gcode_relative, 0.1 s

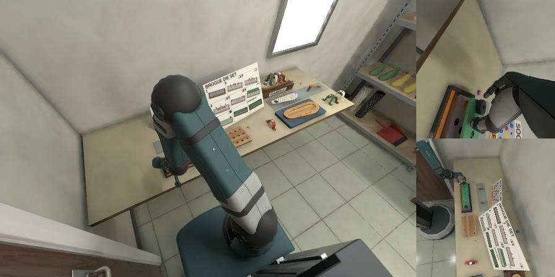R 493 172 870, 50 -28 -82, 49 87 0, 32, tips 15 15 124, 15 79 126, 6 44 74. Base. Head -23 52. Camera 9 144 1621, 57 -24 -79, -38 -92 0

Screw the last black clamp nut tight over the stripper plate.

G91 G1 X0.0 Y0.0 Z0.0 A0.0 B0.0 C0.0 S24.3
